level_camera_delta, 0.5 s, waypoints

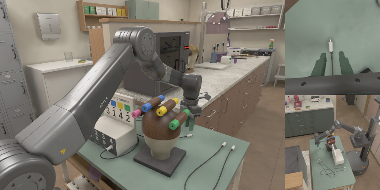R 216 443 769, 0 100 0, 32 0 -95, 28. Base. Camera 1327, -1 34 94, 100 3 0

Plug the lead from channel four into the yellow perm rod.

R503550506500501500500 B500500500
